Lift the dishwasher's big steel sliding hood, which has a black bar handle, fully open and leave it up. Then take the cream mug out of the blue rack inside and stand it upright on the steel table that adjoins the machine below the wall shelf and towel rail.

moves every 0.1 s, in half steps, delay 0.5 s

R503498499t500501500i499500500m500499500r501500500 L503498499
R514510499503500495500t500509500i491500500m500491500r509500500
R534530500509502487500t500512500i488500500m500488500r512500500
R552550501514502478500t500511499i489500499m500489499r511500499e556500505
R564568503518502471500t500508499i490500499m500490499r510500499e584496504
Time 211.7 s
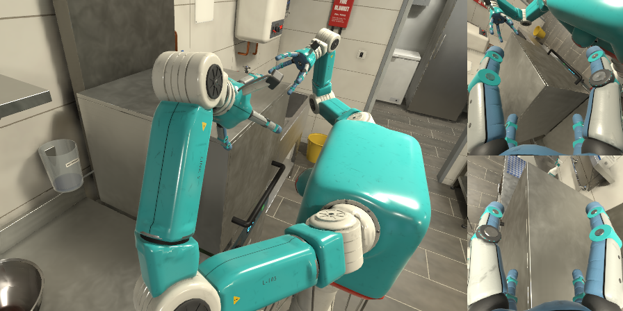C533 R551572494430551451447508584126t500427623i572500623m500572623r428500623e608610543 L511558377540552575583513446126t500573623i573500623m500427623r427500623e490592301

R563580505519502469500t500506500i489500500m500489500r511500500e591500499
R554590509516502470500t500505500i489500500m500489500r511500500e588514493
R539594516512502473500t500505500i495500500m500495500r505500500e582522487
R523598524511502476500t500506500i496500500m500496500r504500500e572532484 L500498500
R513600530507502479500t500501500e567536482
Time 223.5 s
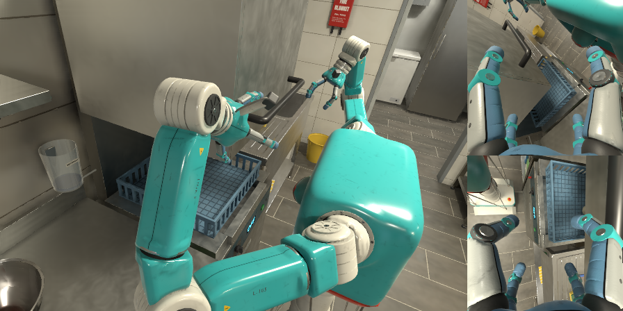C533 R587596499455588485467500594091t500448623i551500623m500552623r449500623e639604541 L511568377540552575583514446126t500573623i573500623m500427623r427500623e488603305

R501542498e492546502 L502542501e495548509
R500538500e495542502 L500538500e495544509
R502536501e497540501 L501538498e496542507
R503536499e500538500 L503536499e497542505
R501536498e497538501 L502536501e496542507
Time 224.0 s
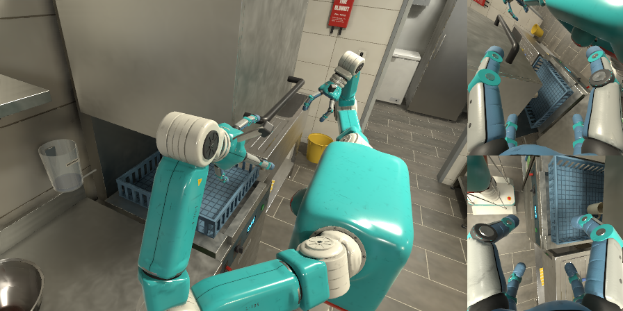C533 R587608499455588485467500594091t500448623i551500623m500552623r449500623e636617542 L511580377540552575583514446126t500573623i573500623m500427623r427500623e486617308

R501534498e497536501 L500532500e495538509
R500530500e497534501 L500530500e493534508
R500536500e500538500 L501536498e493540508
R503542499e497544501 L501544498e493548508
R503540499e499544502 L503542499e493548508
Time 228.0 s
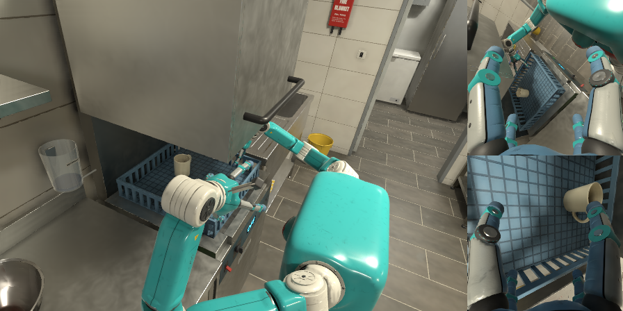C533 R508683534441581500470478593126t500427623i573500623m500573623r427500623e605677540 L511608377540552575583514446126t500573623i573500623m500427623r427500623e482648315

R407502491514510496500
R431500492511508497500
R457498495507504499500
R481496497504502502500
R495494497
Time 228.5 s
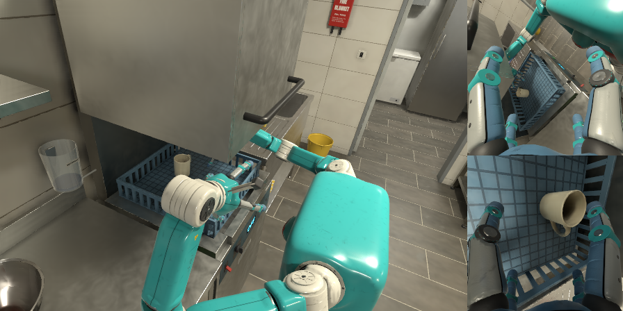C533 R480684534447584514473468591126t500427623i573500623m500573623r427500623e577670532 L511608377540552575583514446126t500573623i573500623m500427623r427500623e482648315

hold
hold
hold
hold
hold
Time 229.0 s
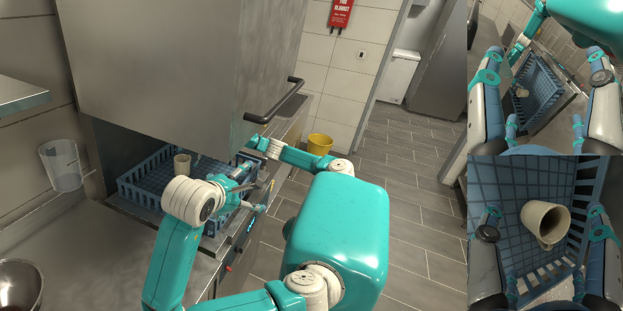C533 R466686533449583522476462589126t500427623i573500623m500573623r427500623e562664522 L511608377540552575583514446126t500573623i573500623m500427623r427500623e482648315

R503496499
hold
hold
R485516508t500505500i495500500m500496500r505500500
R466536513t500513500i488500500m500488500r512500500
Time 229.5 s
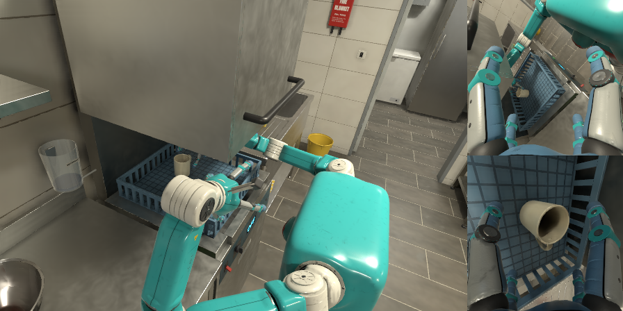C533 R466685533449583522476462589126t500427623i573500623m500573623r427500623e562664522 L511608377540552575583514446126t500573623i573500623m500427623r427500623e482648315

R458548514t500512500r511500500
R460554515t500510499i490500499m500490499r510500499
R466554513t500506500i490500500m500490500r511500500
R474552511t500504500i489500500m500489500r511500500
R483542507t500504500i488500500m500489500r512500500
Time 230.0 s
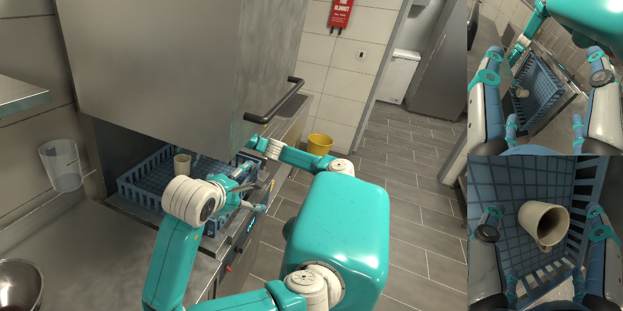C533 R464688535449583522476462589126t500431623i570500624m500570624r430500624e561664521 L512608377540552575583514446126t500573623i573500623m500427623r427500623e482648315

R491528504t500505500i489500500m500489500r511500500
R497514501t500507500i489500500m500489500r512500500
Ri501500500m500490500r499500500
Rt500508500i484500498m500487498r517500498
Rt500519498i467500491m500473492r534500491
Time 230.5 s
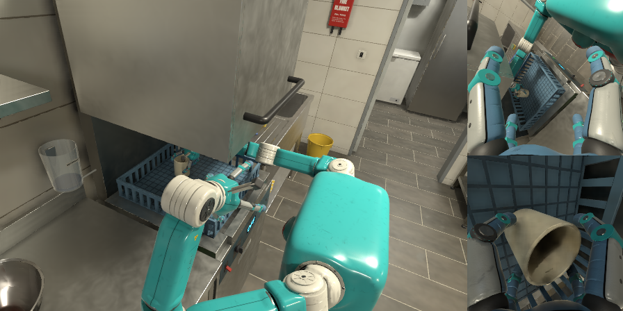C533 R454703538449583522476462589094t500445623i552500623m500552623r448500623e552663510 L511608377540552575583514446126t500573623i573500623m500427623r427500623e482648315

Rt500529495i456500484m500462485r545500484
Ri458500485
R500500500m500464486
Ri460500486
hold
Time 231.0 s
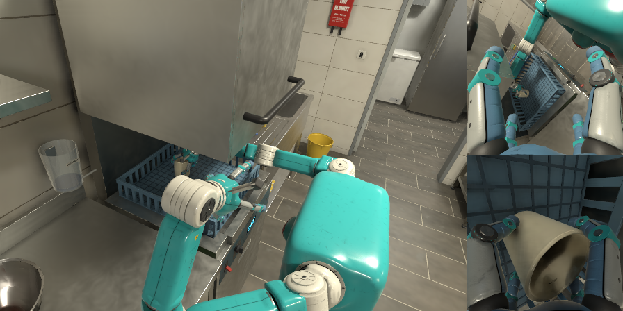C533 R453706539449583522476461589078t500449623i546500623m500541623r453500623e550663507 L512608377540552575583514446126t500573623i573500623m500427623r427500623e482648315

hold
R500476500
R499450497
R501422494
R505410487
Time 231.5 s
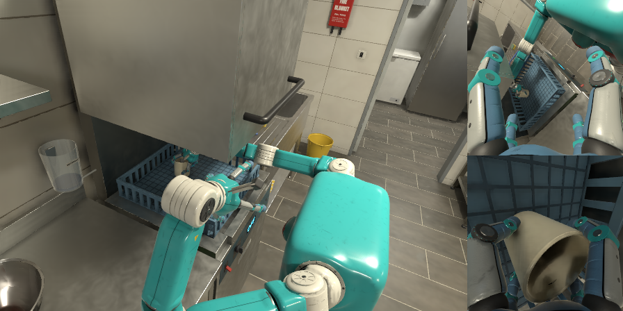C533 R453706539449583522476462589076t500450623i544500622m500540623r454500623e550663507 L512608377540552575583514446126t500573623i573500623m500427623r427500623e482648315

R507408474500496500500e502474505
R509418455500492500500e504486509
R512440431500490500500
R515460413502486501500i460499486m499464486r544499484
R519480401500484500500i460499486m499464486r544499484
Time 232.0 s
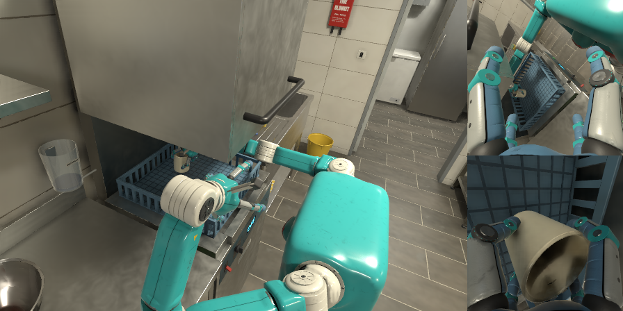C533 R453695538449583522476461589076t500450623i544500622m500539623r454500623e551659509 L511608377540552575583513446126t500573623i573500623m500427623r427500623e482648315

R519490397500482500500i460499486m499465486r544499484
R518496396500482500500i460499486m498465486r544499484
R518496396500482500500i460499486m498465486r544499484e493522487
R518496396500482500500i460499486m498465486r544499484e490520481
R516494395500482500500i460499486m498465486r544499484e489514478
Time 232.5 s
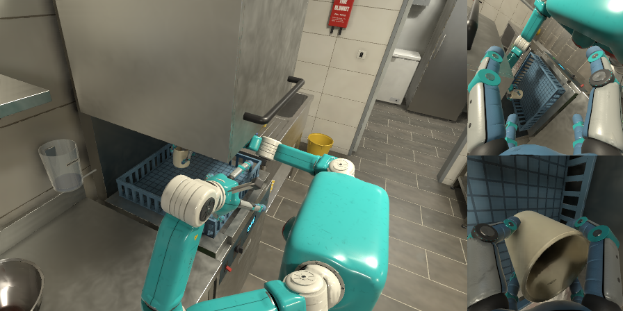C533 R456679520447583518468461586076t500450623i544500622m500539623r454500623e552657512 L511608377540552575583513446126t500573623i573500623m500427623r427500623e482648315

R518494396500482500500i460499486m498465486r544499484e486510476
R518496396500482500500i460499486m498465486r544499484e485510474
R518496396500482500500i460499486m498465486r544499484e483508468
R518494396500484500500i460499486m498465486r544499484
R518494396500482500500i460499486m498465486r544499484
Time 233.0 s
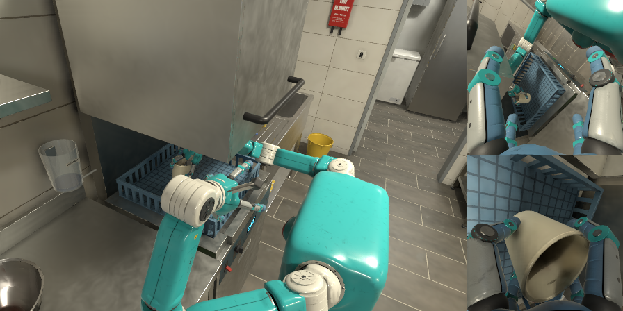C533 R460679492445583508454461580076t500450623i544500622m500539623r454500623e552663510 L511608377540552575583513446126t500573623i573500623m500427623r427500623e482648315

R518496396500482500500i460498486m498465486r544499484
R518496396498482499500i460498486m497465486r544498484
R519496394498482499500i460498486m497465486r544498484e480504448
R518498396501482498500i460498486m497465486r544498484
R518500396501482498500i460498486m497465486r544498484
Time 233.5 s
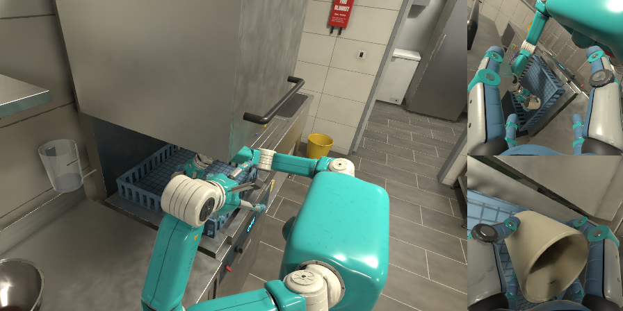C533 R464679463444583499441461571076t500450623i544500622m500539623r454500623e548665502 L511608377540552575583514446126t500573623i573500623m500427623r427500623e482648315

R518502396501482498500i460498486m497465486r543498484
R517506398500484496500i460498486m497465486r543498484
R516514402500484496500i460498486m497465486r544498484e489502433
R514524410502484496500i460498486m497465486r544498484
R512544431502488496500i460498486m497465486r544498484 L503498499
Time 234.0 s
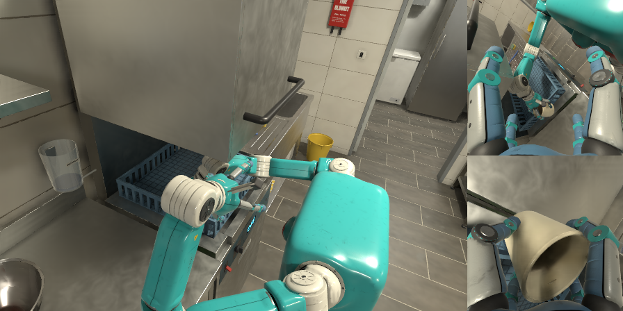C533 R469679434446584490429462560076t500450623i544500622m500539623r454500623e542665489 L511608377540552575583513446126t500573623i573500623m500427623r427500623e482648315

R509560455501492498500i460498486m497465486r544498484
R506568476499496497500i460498486m497465486r544498484
R503568490i460498486m497465486r544498484
R501556498501500498500i460498487m497465486r544498484e509536496
R503540499i460498487m496465486r544498484
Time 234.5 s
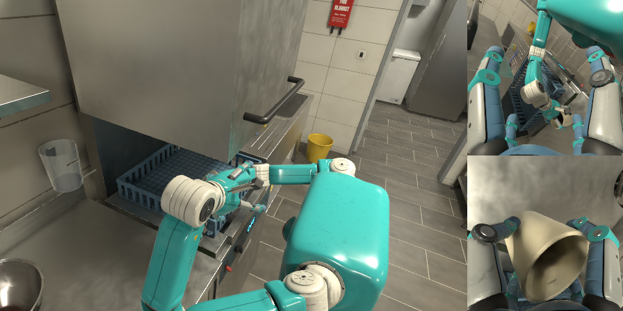C533 R473685407451586483420464548076t500450623i544500622m500539623r454500623e539664472 L511608377540552575583514446126t500573623i573500623m500427623r427500623e482648315

R503520499i460498487m496465486r544498484
R503504499i460498487m496465486r544498484
Ri460498487m496465486r544498484
Ri460498487m496465487r544498484
Ri461498487m496465487r544498484
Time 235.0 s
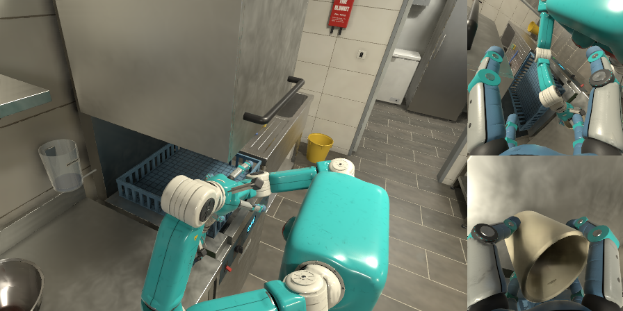C533 R473703402454587482418466546076t500450623i544500622m500539623r454500623e541673468 L511608377540552575583514446126t500573623i573500623m500427623r427500623e482648315

R503500499i461498487m496465487r544498484
R503504499i461498487m496465486r544498483
R502506501i461497487m496465486r544498483
R502508501t500528495i461497487m496465486r544498483
R502508501i461497487m496465486r544498483
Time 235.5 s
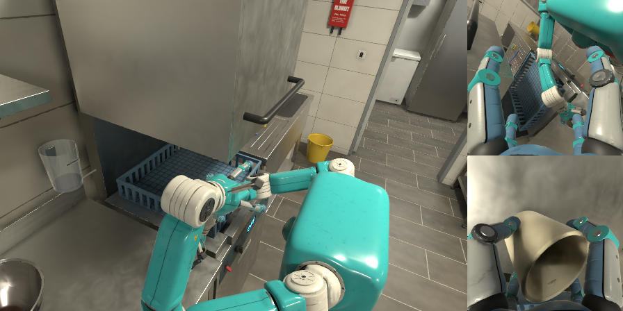C533 R473705402454587482418466545076t500450623i544500622m500539623r454500623e541675468 L511608377540552575583514446126t500573623i573500623m500427623r427500623e482648315

R503506499i461497487m496465487r544497483
R503496499i461497487m496465487r544497483
Ri461497487m496465487r544497483
Ri461497487m496465487r544497483
Ri461497487m496466487r545497483
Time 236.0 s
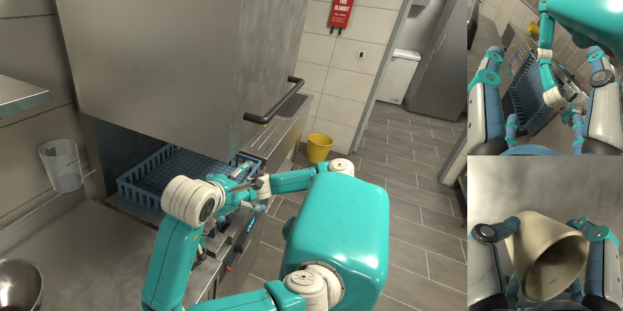C533 R473708402454587482418466545076t500450623i544500622m500539623r454500623e541676468 L511608377540552575583514446126t500573623i573500623m500427623r427500623e482648315

Ri461497488m496466487r545497483
Ri461497488m496466487r545497483
Rt500524496i466498491m498470490r539498487
Rt500510499i485499498m498487497r518499497
Rt500499500i500500501m500501500r499500500
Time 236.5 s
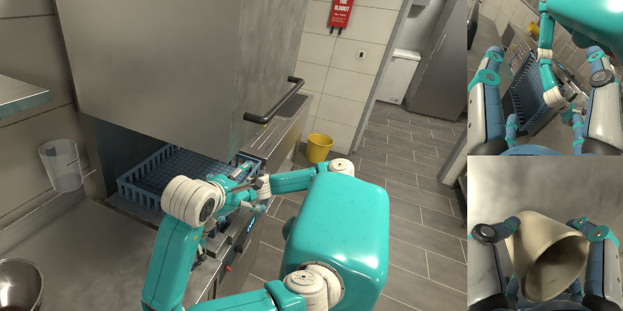C533 R473708402454587482418466545076t500450623i544500622m500539623r454500623e541676468 L511608377540552575583514446126t500573623i573500623m500427623r427500623e482648315

Rt500498500i502500500m500501500r498500500
Rt500497500i503500500m500502500r498500500
R501492498t500497500i503500500m500503500r497500500
R503482499t500491500i511500500m500517500r490500500
R504460500t500484500i519500500m500524500r483500500
